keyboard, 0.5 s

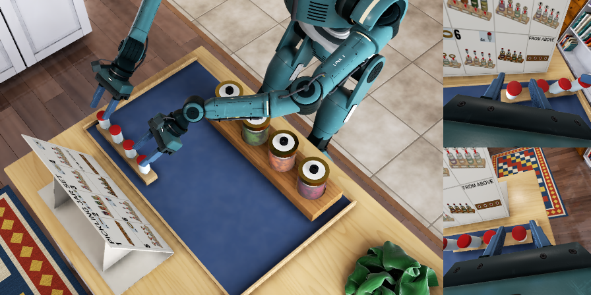R -395 1373 1039, -52 71 -48, -68 0 73, 51. L -261 1372 878, -75 57 -32, -40 0 92, 51. Base. Camera 1497, -2 84 55, 100 2 0

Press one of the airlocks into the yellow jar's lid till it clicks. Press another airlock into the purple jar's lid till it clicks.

R> a1 f37 L> f38
